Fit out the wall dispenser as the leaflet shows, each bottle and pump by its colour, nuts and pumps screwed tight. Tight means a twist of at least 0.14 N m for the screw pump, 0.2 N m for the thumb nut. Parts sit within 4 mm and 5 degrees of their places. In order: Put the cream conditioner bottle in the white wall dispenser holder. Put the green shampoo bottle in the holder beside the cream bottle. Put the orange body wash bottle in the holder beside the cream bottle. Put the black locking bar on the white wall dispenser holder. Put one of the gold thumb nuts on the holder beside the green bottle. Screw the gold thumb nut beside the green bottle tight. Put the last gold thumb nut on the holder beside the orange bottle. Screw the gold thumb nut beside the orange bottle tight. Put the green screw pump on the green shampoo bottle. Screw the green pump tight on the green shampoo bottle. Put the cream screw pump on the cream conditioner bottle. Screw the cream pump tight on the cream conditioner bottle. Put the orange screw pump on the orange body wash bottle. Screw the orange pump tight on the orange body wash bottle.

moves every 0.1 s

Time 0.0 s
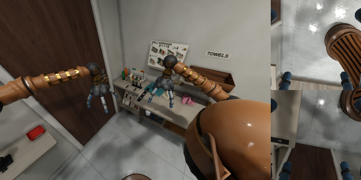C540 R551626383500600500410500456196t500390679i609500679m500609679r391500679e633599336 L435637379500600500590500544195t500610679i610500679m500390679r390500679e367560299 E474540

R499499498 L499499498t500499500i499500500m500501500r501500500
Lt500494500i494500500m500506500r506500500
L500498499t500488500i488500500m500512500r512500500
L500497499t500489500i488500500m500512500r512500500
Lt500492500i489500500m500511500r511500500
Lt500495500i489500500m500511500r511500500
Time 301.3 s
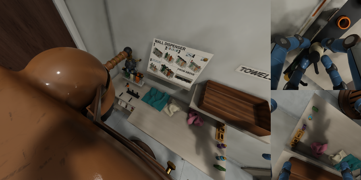C554 R659622233500600500430500571196t500390679i609500679m500609679r391500679e641596140 L490689464512598518579502439040t500530679i530500679m500470678r471501679e418627368 E545553

L499502499
hold
hold
L500499499499500501500t500497500i498500500m500501500r502499500
L500500499497500501500t500495500i495500500m500507500r505499500
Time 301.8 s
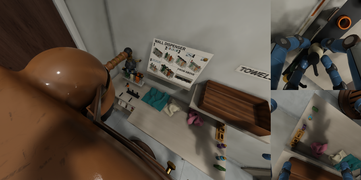C554 R659622233500600500430500571196t500390679i609500679m500609679r391500679e641596140 L490690464511598517579502438038t500528679i529500679m500471678r471500679e419627368 E545553

L500500500497500501500t500495500i495500500m500509501r505500500
L500500500498502502500t500495500i495500500m500504500r505500500
L500499499500511503500t500499500i497500500r505500500
L500499499501523504500t500497498i495500498m500505497r504500498
L499500499503535505500t500493496i490500494m500512494r509500494e496486507
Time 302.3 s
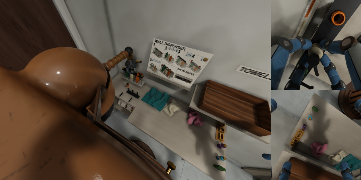C554 R659622233500600500430500571196t500390679i609500679m500609679r391500679e641596140 L490690464509599513561505421029t500524679i525500679m500475679r475500679e420624371 E545553

L499500499504544506500t500490495i485501492m500517492r514500492
L499499499504547506500r515500492
L499498499504548506500e495484507
L499498499505548506500r514499493
L499498500505548506500m501516492e496483507
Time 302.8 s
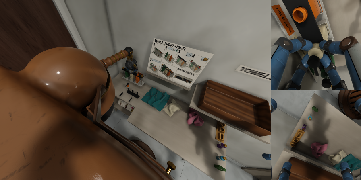C554 R659622233500600500430500571196t500390679i609500679m500609679r391500679e641595140 L490690463509599513474515405027t500523678i523500678m499476679r476500678e416616374 E545553

L500498500505548507500
L499498500505548507500
L500499499505548506500e498485506
L500499499505548506500i489501495r515499492
L499498500505548506500
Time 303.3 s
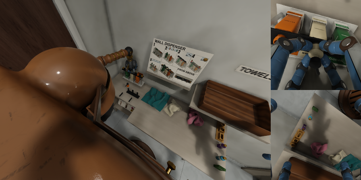C554 R659622233500600500430500571196t500390679i609500679m500609679r391500679e641595140 L490690464509599513407513465027t500523678i522500677m499476679r476500679e414608377 E545553

L499498499505548506500e499487505
L500498499506548506500
L500498499506548506500e500487505
L500499499506548506500i491501496m502516491r516497491
L499499499506548506500
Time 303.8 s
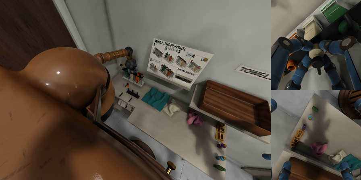C554 R659622233500600500430500571196t500390679i609500679m500609679r391500679e641596140 L490690464509599513416501554027t500524679i522501677m499478678r475500679e413601379 E545553

L500498500505547506500e502485506
L500498500505546506500t499490495i491499497m502514493e502480507
L500498499506546506500
L499499499505546506500e500491502
L499499499505545505500
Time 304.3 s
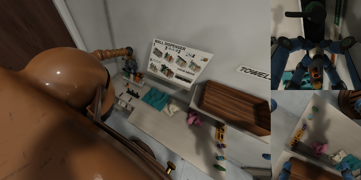C554 R659622233500600500430500571196t500390679i609500679m500609679r391500679e641595140 L489690464508599513490488599027t500525679i523502677m501478678r476500678e414593382 E545553

L500499499505545505500t499489494m500513494r515498492e502483505
L500499499505540505500e504477507
L500498500504532504500
L500498499503519501500r514499493
L499498500502507500500
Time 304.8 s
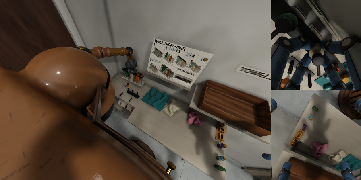C554 R659622233500600500430500571196t500390679i609500679m500609679r391500679e641596140 L489690464508599513546485587027t500525679i524502678m501478677r477500678e414586383 E545553

Li489497495m498512495r513499493
hold
Lt500490494i490497495m498511495r512500494
L500498499502500498500t500495498i495499498m499505498r505500498
L500496498503500497500t500501500i501500500m501500500r499500500
L500486498504500497500m500499500
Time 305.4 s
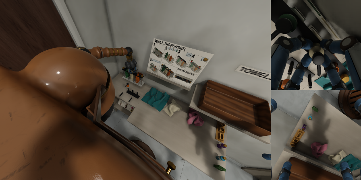C554 R659622233500600500430500571196t500390679i609500679m500609679r391500679e641596140 L490689463510598515546482587030t500527680i525502679m502477678r475500679e413586382 E545553

L499474498503500498500t500501500i502500500m500498500r499500500e490485497
L498469499502500499500t500502499i502500499m500498499r498500499e493481499
L500471498t500504499i504499500m499495500r496500500e497486500
L500481498499492498500t500503500m499495501r496500501e500492501
L499493499497481496500r497500501
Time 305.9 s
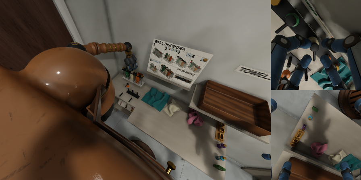C554 R659623233500600500430500571196t500390679i609500679m500609679r391500679e641596140 L489677464512598518538479590038t500530679i529501678m501472678r472500678e408579381 E545553

L500499500496470494500
L500499500495461493500m499498501e503507501
L499499498495457492500i501499500r499500500
L499499498495455492500e501506500
L500499498494455492500
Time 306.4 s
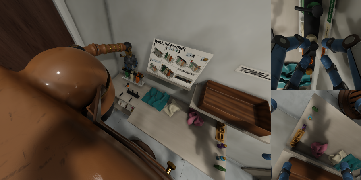C554 R659622233500600500430500571196t500390679i609500679m500609679r391500679e641596140 L489676464512598518461488591040t500530679i530500678m500470679r471500679e408582380 E545553

L501498499494455492500e503506501
L500499499495455492500
L500499499495455492500
L500499499494455492500e503507500
L499499499494455492500
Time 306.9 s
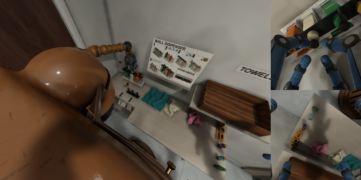C554 R659622233500600500430500571196t500390679i609500679m500609679r391500679e641595140 L490676464512598518404506529040t500530679i530500678m500470679r471500679e408586380 E545553

L499499499495455492500
L500500498495455492500e502510499
L500499499494454491500
L500499499494453491500e503510499
L499500499494453492500
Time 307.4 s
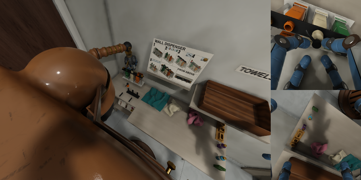C554 R659622233500600500430500571196t500390679i609500679m500609679r391500679e641596140 L490676464512598517420520443040t500530679i530500678m500470679r471500679e407592378 E545553

L499498499495453492500e503511499
L500499498495453491500
L499499499495457492500e503511499
L499499499496466494500
L500502499497478496500
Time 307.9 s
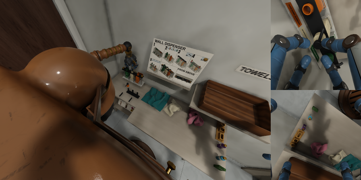C554 R659622233500600500430500571196t500390679i609500679m500609679r391500679e641595140 L489676464512598518486519403040t500530679i530500678m500470679r471500679e408597377 E545553

L500508499499490498500
L500516499
L500524498e506510500
L499525499e506510500
L499519499e506509500
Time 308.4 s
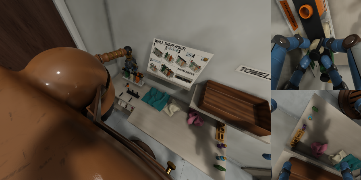C554 R659622233500600500430500571196t500390679i609500679m500609679r391500679e641595140 L489687464512598518491519402040t500530679i530500678m500470679r471500679e410603376 E545553

L500512498
L500504498
hold
hold
L499499500499504501500t500494499i496500500m500505500r505500500
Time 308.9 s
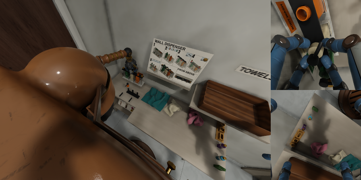C554 R659622233500600500430500571196t500390679i609500679m500609679r391500679e641596140 L489690464512598518490519402040t500530679i530500678m500470679r471500679e410605376 E545553

L499500500498507503500i490500500
L500500500498508503500t500494500i494500501m500505500r505500500
L500500500499509503500t500496500i495500500m500506500r505500500
L500500499500515503500t500499499i497500498m501503498r503500498
L500500498502522504500t500495497i491501495m501509495r508499496e504493505
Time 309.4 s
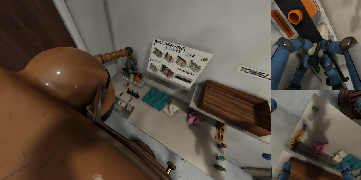C554 R659622233500600500430500571196t500390679i609500679m500609679r391500679e641596140 L489690464509599513467516407030t500525679i524500679m499475679r475501679e413603378 E545553

L499500499503533505500t500491495i486501492m501514492r513499493
L499499500504542506500t500490495i485501492m501515492r515499492e502489505
L499499499504545506500t500491495m501514493
L499499499505546506500m502514493e502489505
L499498499505546506500i487501494
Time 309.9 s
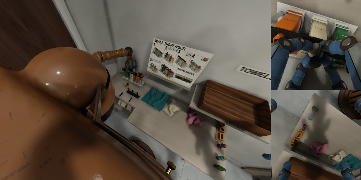C554 R659622233500600500430500571196t500390679i609500679m500609679r391500679e641595140 L489690464510599514409514462028t500524678i523500677m499476678r475501679e413597380 E545553

L499498499505546507500
L500499499505546507500e504491505
L500499500505546507500
L499498500505546507500e504492504
L499498499505546507500i489501495m503513494r516497491
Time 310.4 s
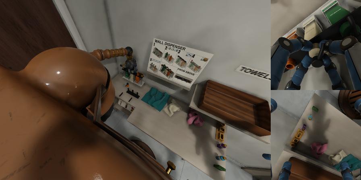C554 R659622233500600500430500571196t500390679i609500679m500609679r391500679e641596140 L489690464509599513412502548028t500524678i522500677m498477678r475502679e413592381 E545553

L499499499505546506500e503491504
L499499499505546506500
L499498499505546506500
L500499499506546506500e503494503
L500499500506546506500t500490495m502511495
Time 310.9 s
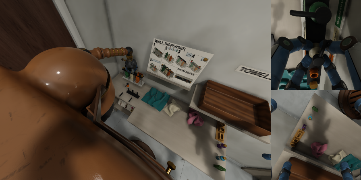C554 R659622233500600500430500571196t500390679i609500679m500609679r391500679e641596140 L489690464509599513483489598027t500524678i523501678m500477677r476500679e414589383 E545553

L500499499505546506500e503493503
L500499499505543506500
L500499499504535505500
L499499499503524503500i487500494m500510496r514499493
L499499500502512501500
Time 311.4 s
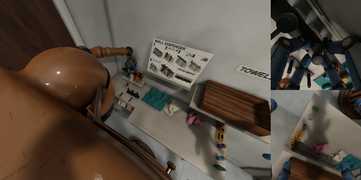C554 R659622233500600500430500571196t500390679i609500679m500609679r391500679e641595140 L489690464509599513546485588027t500524678i524501679m501477677r477500678e414586383 E545553

Li487499494m499509497r513500494
Lt500492496i490499495m499506498r510500495
hold
L500498499t500495498i493499497m499504499r506500497
L500497499503500499500t500499499i498500499m500501499r502500499
L500493499504500498500t500501500i501500500m500499500r499500500e493494497
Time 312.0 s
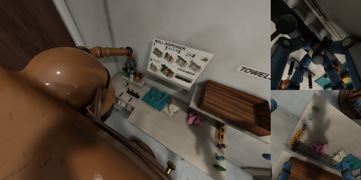C554 R659622233500600500430500571196t500390679i609500679m500609679r391500679e641595140 L489689464510598515547482587029t500525679i525501679m501476677r476500678e413586383 E545553

L499481498503500497500t500501500i501500500m500499500r499500500
L499471498502500498500t500502500i502500500m500498500r498500500
L499470497t500503500i504500500m500497500r497500500
L500476498500497499500t500503500r496500500
L500487499499487497500t500502500i503499500m499497501e500493501
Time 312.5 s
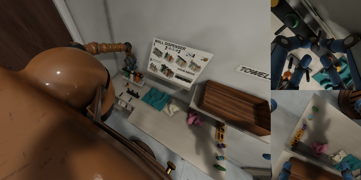C554 R659622233500600500430500571196t500390679i609500679m500609679r391500679e641595140 L489677464512598518542478588036t500529679i529501679m501473677r472500678e408579381 E545553

L500496500497475495500m499497501r498500501e500507499
L499499499495464493500t500501500e500523497
L499500499494457492500r499500501
L499499499494454492500
L500499498495454492500
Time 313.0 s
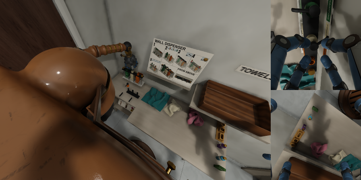C554 R659622233500600500430500571196t500390679i609500679m500609679r391500679e641595140 L489676464512598518467487593039t500530679i530500679m500471678r471500679e407586379 E545553

L500499499495454492500e502509499
L500499499494453491500
L500499499494453491500
L500500498494454492500e504510500
L499499499495454492500
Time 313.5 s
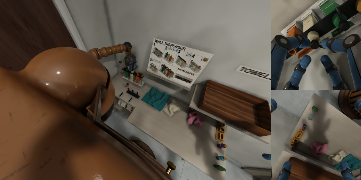C554 R659622233500600500430500571196t500390679i609500679m500609679r391500679e641596140 L489677464512598518406505532039t500530679i530500679m500471678r470500679e407592378 E545553

L499499499495454492500e503510499
L500500498494454491500
L500499499494454491500e504512499
L500499499494454492500
L500499499495454492500
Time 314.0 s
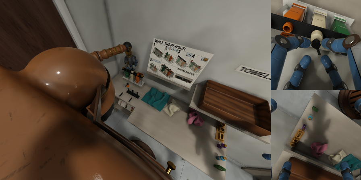C554 R659622233500600500430500571196t500390679i609500679m500609679r391500679e641595140 L489676464512598518418520446039t500530679i530500679m500471678r470500679e408599377 E545553

L500499499495454492500e504514497
L499499499495454491500
L500499499494454491500e505512498
L500499499494454491500
L500499499494454492500
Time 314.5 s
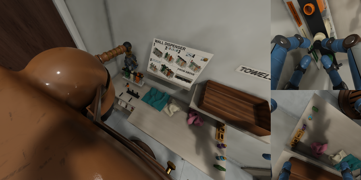C554 R659622233500600500430500571196t500390679i609500679m500609679r391500679e641595140 L489676464512598518494518402039t500530679i530500679m500471678r470500679e410607374 E545553

L499499499495453492500e507515498
L500499499495452491500
L499499499495455492500e507514497
L500500498496464494500
L500501499497476496500
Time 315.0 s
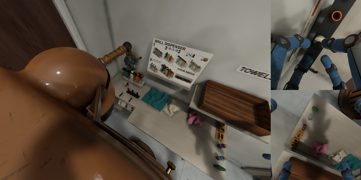C554 R659622233500600500430500571196t500390679i609500679m500609679r391500679e641595140 L489677464512598518568505427039t500530679i530500679m500471678r470500679e412615372 E545553

L500507499499489498500
L499514499
L500523498e504508498
L500525499e505507498
L499520499
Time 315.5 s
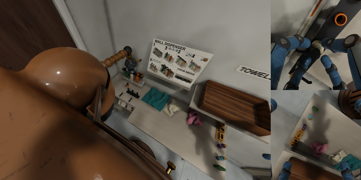C554 R659622233500600500430500571196t500390679i609500679m500609679r391500679e641596140 L489687464512598518572504431039t500530679i530500679m500471678r470500679e414620371 E545553

L499512499
L499505498
hold
L500498499
hold
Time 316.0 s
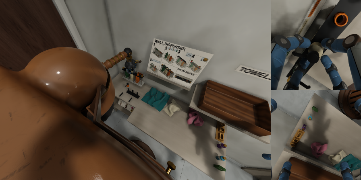C554 R659623233500600500430500571196t500390679i609500679m500609679r391500679e641596140 L489690464512598518572504431039t500530679i530500679m500471678r470500679e415621370 E545553

hold
L500500500499503501500t500498500i498500500m500500501r502500500
L500500500498506502500t500495500i494500500m500506501r506500500
L500500499498507502500t500495500
L500500499498508503500t500495500i494500500m500506500r506500500
L499500499500514504500t500495500i495500499m500505499r505500499
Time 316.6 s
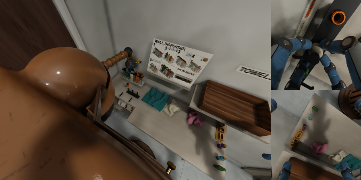C554 R659623233500600500430500571196t500390679i609500679m500609679r391500679e641596140 L489690464510599514564505423030t500525679i525500680m500475680r475500680e417619372 E545553

L499500499502523504500t500495498i492500496m500508496r508500496e500490507
L499500499503535505500t500491494i485500491m500516491r516500491
L499500499504544506500t500487491i479501487m501522487r522500487e498485507
L500499500504548506500t500487493i480501489m501521488r521499488
L499499499504548506500t500488494
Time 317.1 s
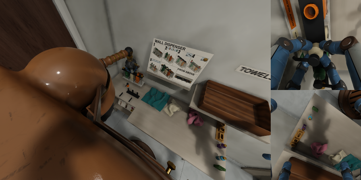C554 R659622233500600500430500571196t500390679i609500679m500609679r391500679e641596140 L490690464509599513499514401026t500523678i523500678m499477679r477501679e415612375 E545553

L499498499505548507500i481501490e498485506
L499498499505549507500
L499498500505548507500e500485506
L499499500505547506500
L499499499505546506500i482502491r522498487e500488505
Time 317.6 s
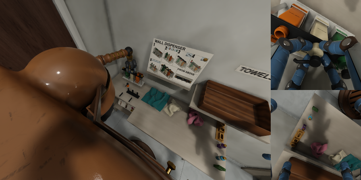C554 R659622233500600500430500571196t500390679i609500679m500609679r391500679e641596140 L489690464510599513420515443026t500523678i522499677m498477679r476501679e414605378 E545553

L500499499505546506500
L500498500505546506500e502489505
L500499499506546507500i483502492m503520489
L500498500506546506500e500487504
L499499499505546506500
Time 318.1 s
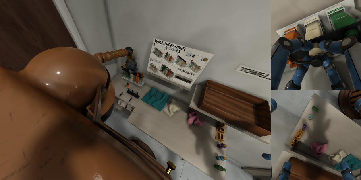C554 R659622233500600500430500571196t500390679i609500679m500609679r391500679e641596140 L490690464509599513404506527027t500523678i522500677m499477678r476501679e413598380 E545553

L499498500506546506500
L500499499506547506500i484501493r523497487e502487505
L499499499506546506500e502483506
L499498500505540505500
L500498499504531504500t500486492m502518491r523497486
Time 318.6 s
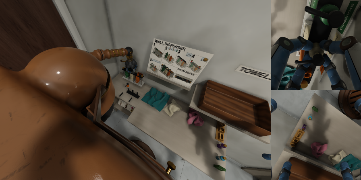C554 R659622233500600500430500571196t500390679i609500679m500609679r391500679e641596140 L489691464509599512458492590027t500524679i522501677m499478678r476501679e414592382 E545553

L500498499504525503500e501495502
L500498499503523502500
L499498500503521502500i484503493m504518491
L500498499503519502500
L500498499503517502500i485505493r523495486
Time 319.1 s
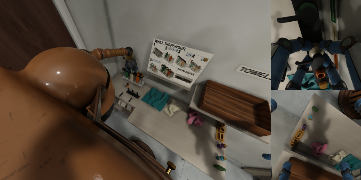C554 R659622233500600500430500571196t500390679i609500679m500609679r391500679e641596140 L489690464509599513500487599026t500524678i522499678m497478678r476502679e414590382 E545553

L500499499502515501500e502496502
L500499499501510501500t499486492i484507492m507517491r524493485
L500499499501505500500
Lt499486493i484510492m510517491r523491486
L499499499
